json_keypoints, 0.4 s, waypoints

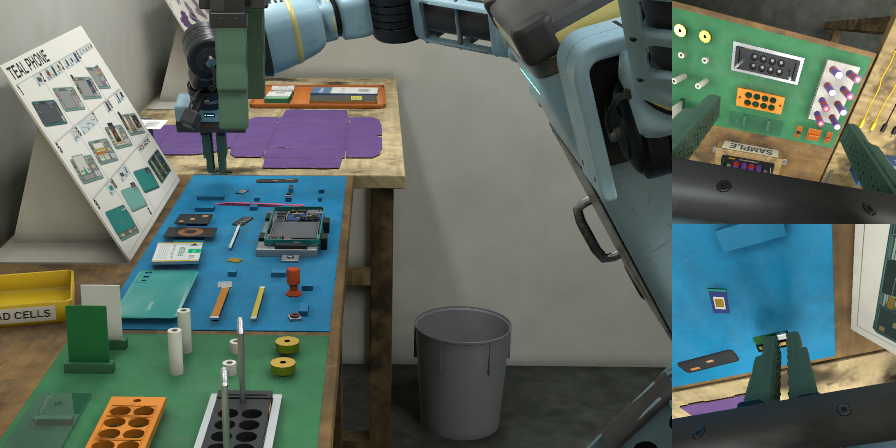R 615 -499 38, 0 -31 -95, 100 0 0, 8. L 451 421 322, 0 0 -100, 0 100 0, 110. Base. Camera 346 1258 477, 4 -95 -29, -100 -4 0
{"right": {"points": [614.9, -461.4, 152.3, 600.8, -498.6, 38.2, 628.8, -498.7, 38.2]}, "left": {"points": [450.9, 421.1, 441.8, 450.9, 486.1, 321.8, 451.0, 356.1, 321.8]}, "base": [0.0, 0.0, 0.000]}

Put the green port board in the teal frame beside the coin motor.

{"right": {"points": [545.6, -313.5, 157.8, 532.5, -350.8, 43.7, 559.4, -350.9, 43.8]}, "left": {"points": [450.7, 421.2, 441.8, 450.7, 486.1, 321.8, 450.9, 356.1, 321.8]}, "base": [-0.1, -0.1, 0.000]}
